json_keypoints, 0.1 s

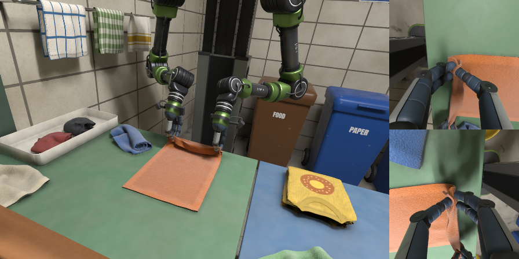R 270 -83 855, -5 0 -100, -100 1 5, 4, tips 0 -12 145, 12 8 147, -12 10 147. L 268 110 852, -5 0 -100, 100 0 -5, 0, tips 0 10 145, 12 -6 147, -12 -8 147. Base. Camera 1011 264 1273, -86 -29 -43, -36 93 8
{"right": {"points": [276.0, -83.5, 974.8, 281.6, -83.6, 854.4, 258.1, -83.4, 855.6], "thumb": [0.0, -11.5, 145.4], "index": [11.5, 8.4, 147.3], "middle": [-11.5, 9.9, 147.2]}, "left": {"points": [274.2, 109.8, 972.3, 278.3, 109.8, 852.0, 258.3, 109.8, 852.9], "thumb": [0.0, 9.9, 145.2], "index": [11.5, -5.6, 146.9], "middle": [-11.5, -8.2, 146.6]}, "base": [0.0, 0.0, 0.000]}

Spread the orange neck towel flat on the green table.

{"right": {"points": [269.8, -83.5, 963.5, 271.8, -83.7, 843.1, 251.8, -83.6, 844.5], "thumb": [0.0, 0.9, 140.2], "index": [11.5, -1.4, 143.1], "middle": [-11.5, -1.4, 142.6]}, "left": {"points": [269.2, 109.1, 962.0, 271.2, 109.6, 841.6, 251.3, 109.6, 842.9], "thumb": [0.0, -0.2, 141.0], "index": [11.5, 4.0, 142.6], "middle": [-11.5, 0.0, 143.1]}, "base": [0.2, 0.0, 0.000]}
